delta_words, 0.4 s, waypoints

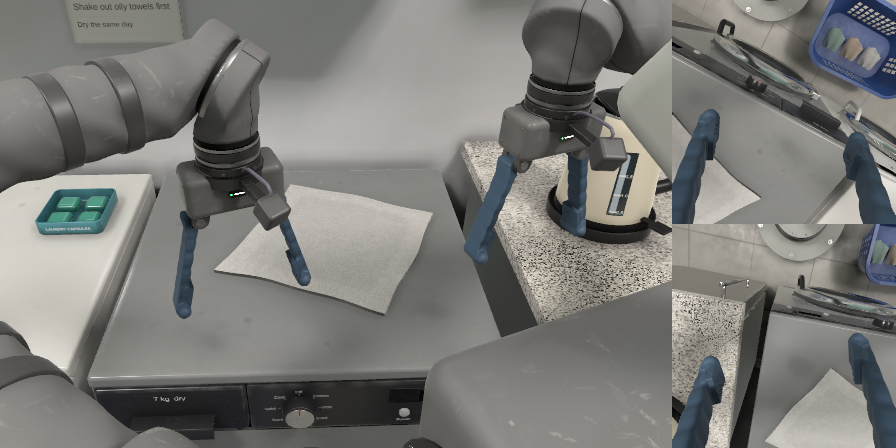R 224 408 563, 0 100 0, -92 0 -39, 124. L -104 446 515, 0 100 0, -92 0 -39, 124. Camera 1497, 0 57 82, 100 0 0

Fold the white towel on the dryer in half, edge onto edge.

R left 10 down 10 away 9 tipaway 1 cw 3 close 40 L left 4 down 7 away 17 tipaway 2 cw 1 close 40
